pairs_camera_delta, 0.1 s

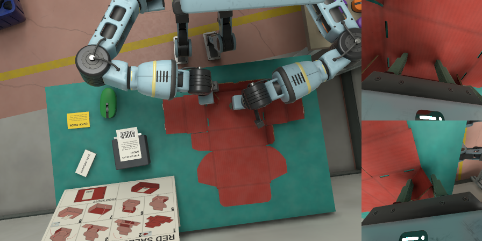R 106 -107 1030, 24 4 97, -11 -99 7, 47. L 237 -59 1063, -1 8 100, -99 10 -2, 71. Base. Camera 1869, 1 -7 -100

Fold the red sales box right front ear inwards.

R: position x=+16 y=-2 z=-1 rotation rx=-0.1 ry=+0.5 rz=-0.1 grip=-27 | L: position x=+2 y=+0 z=+15 rotation rx=+0.5 ry=-0.3 rz=+0.1 grip=-1 | base forward=+0 left=+0 turn_left=+0.0
